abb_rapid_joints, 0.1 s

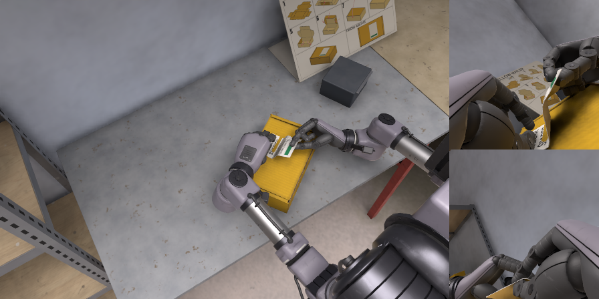R joints -14 2 101 112 -47 -47, 417 -37 118, 23 96 -14, 84 -13 53, 0, tips 15 44 124, 21 52 125, 5 45 63, -12 43 56, -28 41 51. L joints 3 -7 98 69 -70 -75, 480 -1 87, 28 -64 -72, -29 66 -70, 0, tips 17 -44 121, 22 -61 125, 5 -44 74, -11 -40 66, -27 -38 60. Torso joints 519. Base. Camera 79 390 1028, 43 -26 -86, -63 -77 -8
T_ROB_R: MoveAbsJ [-13.9,2.4,101.2,111.8,-46.7,-46.6], vmax, fine, tool0;
T_ROB_R: g_MoveTo 0.0;
T_ROB_R: Set_thumb [14.8,44.0,123.7];
T_ROB_R: Set_index [20.9,52.3,124.5];
T_ROB_R: Set_middle [5.0,44.8,63.1];
T_ROB_R: Set_ring [-11.8,43.3,55.6];
T_ROB_R: Set_little [-27.8,40.5,50.5];
T_ROB_L: MoveAbsJ [3.1,-7.0,98.2,69.1,-70.1,-74.6], vmax, fine, tool0;
T_ROB_L: g_MoveTo 0.0;
T_ROB_L: Set_thumb [17.2,-44.3,120.6];
T_ROB_L: Set_index [21.7,-61.0,125.2];
T_ROB_L: Set_middle [5.0,-43.7,74.2];
T_ROB_L: Set_ring [-11.3,-40.0,66.2];
T_ROB_L: Set_little [-27.1,-38.0,59.9];
Set_torso [519.5];
Set_base [0.0,0.0,0.0];

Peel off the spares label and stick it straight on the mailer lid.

T_ROB_R: MoveAbsJ [-14.2,2.5,101.6,111.7,-46.6,-46.4], vmax, fine, tool0;
T_ROB_R: Set_thumb [20.0,53.8,120.3];
T_ROB_R: Set_index [20.1,42.1,119.6];
T_ROB_R: Set_ring [-11.6,43.4,55.6];
T_ROB_R: Set_little [-27.6,40.6,50.6];
T_ROB_L: MoveAbsJ [2.9,-7.1,96.3,69.4,-69.5,-76.4], vmax, fine, tool0;
T_ROB_L: g_MoveTo 22.2;
T_ROB_L: Set_thumb [13.2,-14.3,125.7];
T_ROB_L: Set_index [21.5,-61.2,125.2];
T_ROB_L: Set_middle [5.0,-44.1,74.1];
T_ROB_L: Set_ring [-11.4,-39.5,65.8];
T_ROB_L: Set_little [-27.1,-38.0,60.0];
